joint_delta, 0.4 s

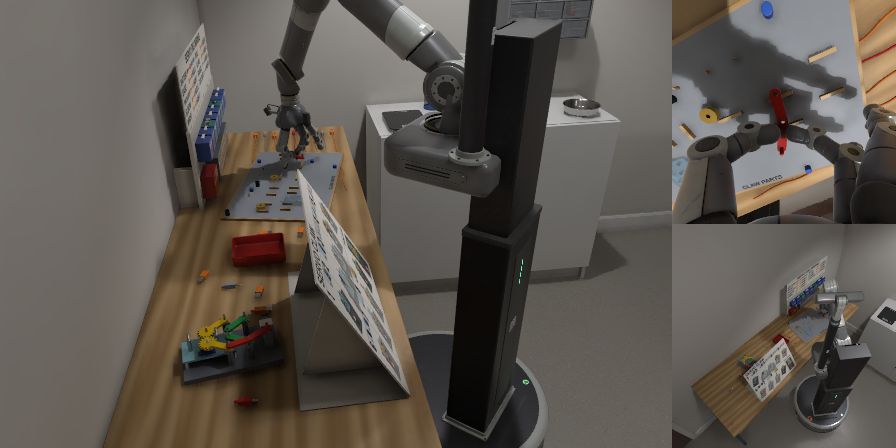R joints -11 47 -21 100 13 44 51, 620 -60 911, 0 -1 -100, 6 -100 1, 5, tips 0 -17 158, 30 108 169, 0 12 160, -30 104 171. Torso joints 850. Base. Camera -486 1220 1611, 52 -70 -50, -81 -58 -4

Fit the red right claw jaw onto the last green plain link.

R494497499505501498504495t500507496i500489506m500489494r500492504
